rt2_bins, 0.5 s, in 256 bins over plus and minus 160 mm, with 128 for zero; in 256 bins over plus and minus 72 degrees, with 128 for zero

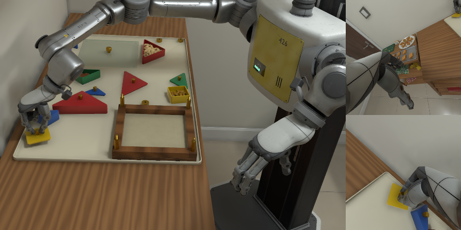R 843 -156 44, 0 0 -100, 97 -25 0, 1, tips 17 38 134, 17 63 135, 7 47 74, -11 44 65. L 472 423 234, 0 0 -100, -100 0 0, 104, tips 9 10 133, 25 -112 135, 6 -113 135, -11 -113 131. Base. Camera 943 894 810, -39 -72 -57, -90 43 6

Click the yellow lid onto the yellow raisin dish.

0 124 127 148 128 128 126 255 128 128 128 128 128 128 128 128 125 128 130 125 128 128 128 128 128 128 0 128 128 128 128 128 128 128 128 128 128 128 128 128 128 128
